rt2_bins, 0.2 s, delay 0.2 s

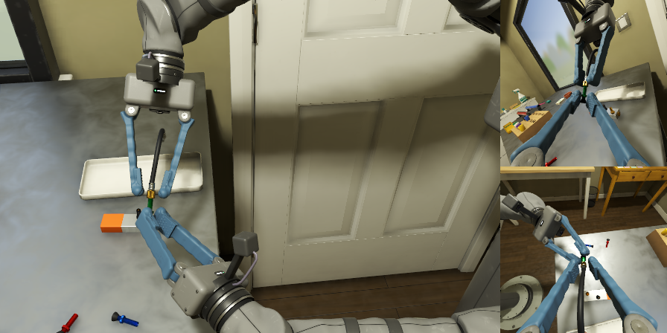R 647 -304 157, 44 54 -72, 86 -48 17, 20. L 663 -270 126, 14 -99 7, -79 -16 -60, 12. Camera 791 199 671, -39 -62 -68, -85 53 0

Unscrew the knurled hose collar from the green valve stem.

0 128 128 128 157 173 75 213 128 128 128 128 128 128 255
